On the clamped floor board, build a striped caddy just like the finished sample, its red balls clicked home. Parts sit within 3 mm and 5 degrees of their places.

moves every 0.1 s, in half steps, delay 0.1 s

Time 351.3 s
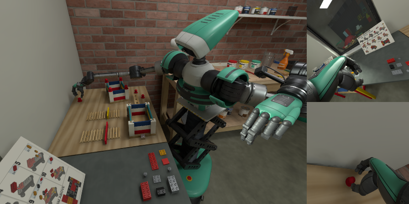C530 R352642500482598504406481529036t515521625i523573626m506572625r490540566l479539559e467596512 L566571321478597486582526552017t515469624i524438626m506437626r490460566l479461560e661574371

hold
R500500500
hold
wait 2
R497516501501500498500
R497534501
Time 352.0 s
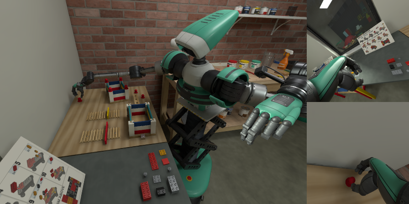C530 R352642500482598505406481529036t515521625i523573626m506572625r490540566l479539559e467596512 L566570321478597486582526552017t515469624i524438626m506437626r490460566l479461560e661574371

R498538499
R499532502500502500500t500504500i500496500m500497500
R499518502t500506500i500494500m500495500
Ri500494500
Rt500505500i500494500m500495500
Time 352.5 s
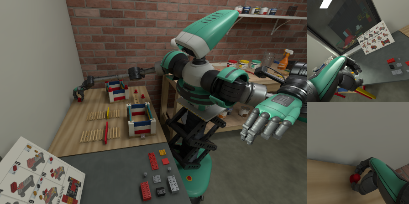C530 R351650500483598505406482530029t515525625i523568626m506569625r490540566l479539559e466597507 L566570321478597486582526552017t515469624i524438626m506437626r490460566l479461560e661574371

R500500500t500505500i500494500m500495500
Rt500505500i500494500m500495500
Rt500505500i500493500m500495500
Rt500504499i500497499m500498499
Rt501512497i499494498m500495498r500501498l500501499
